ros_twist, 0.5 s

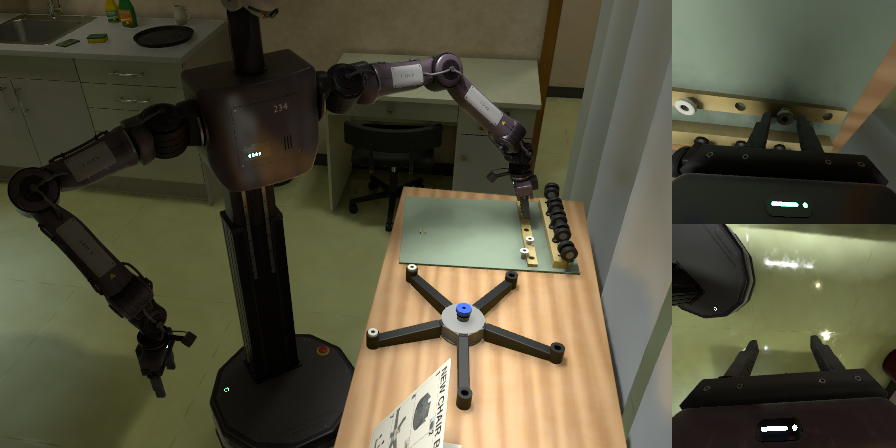R 285 -381 2, 0 0 -100, 86 -50 0, 75. L 207 788 49, 12 19 -97, -84 55 0, 38. Base. Camera 1361 -419 1127, -74 35 -58, 45 89 -4

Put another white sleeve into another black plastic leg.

right_twist: {linear: {x: 0.000, y: 0.000, z: 0.000}, angular: {x: 0.00, y: 0.00, z: 0.00}}
right_gripper: {position: 0.075}
left_twist: {linear: {x: 0.000, y: 0.000, z: 0.000}, angular: {x: 0.00, y: 0.00, z: 0.00}}
left_gripper: {position: 0.000}
cmd_vel: {linear: {x: 0.000, y: 0.000}, angular: {z: 0.000}}
